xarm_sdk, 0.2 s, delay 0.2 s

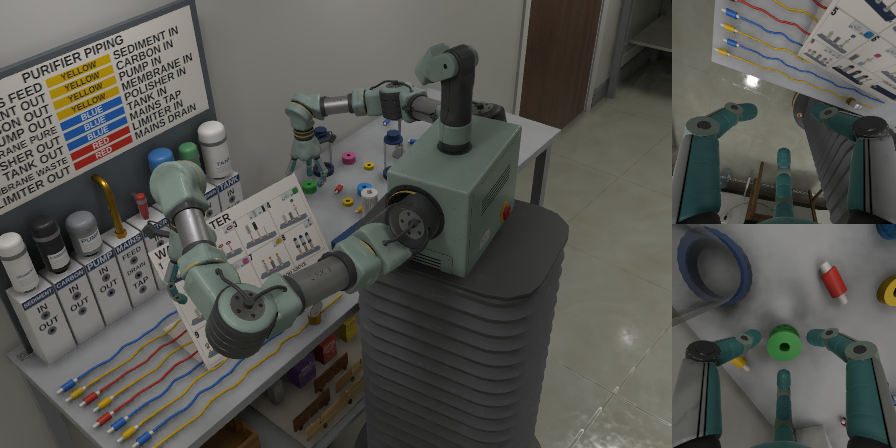R 620 -308 839, 0 0 -100, -49 87 0, 60, tips 0 -38 147, 33 19 146, -33 19 147. L 345 434 1122, 1 0 -100, 64 -77 1, 69, tips 0 43 147, 37 -21 147, -37 -21 147. Base. Camera -445 1123 2017, 45 -66 -60, -85 -52 -6
right.set_servo_cartesian([620.1, -308.2, 839.3, 179.8, 0.0, -150.7])
right.set_gripper_position(357)
right.move_thumb(0.0, -37.8, 146.8)
right.move_index(32.8, 18.8, 146.5)
right.move_middle(-33.0, 18.7, 146.6)
left.set_servo_cartesian([345.3, 433.8, 1121.6, 179.6, -0.2, 40.0])
left.set_gripper_position(414)
left.move_thumb(0.0, 42.9, 146.5)
left.move_index(36.8, -21.4, 146.8)
left.move_middle(-36.7, -21.4, 146.8)
base.move(0.0, 0.0, 0.0)

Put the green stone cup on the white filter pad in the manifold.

right.set_servo_cartesian([620.3, -308.6, 820.2, 179.9, 0.0, -150.7])
right.set_gripper_position(358)
right.move_thumb(0.0, -37.8, 146.9)
right.move_index(32.9, 19.0, 146.5)
right.move_middle(-33.1, 18.4, 146.5)
left.set_servo_cartesian([345.5, 433.7, 1121.6, 179.7, -0.3, 40.0])
left.set_gripper_position(418)
left.move_thumb(0.0, 42.7, 147.0)
left.move_index(37.0, -21.6, 146.8)
left.move_middle(-37.0, -21.6, 146.8)
base.move(-0.1, -0.1, 0.0)
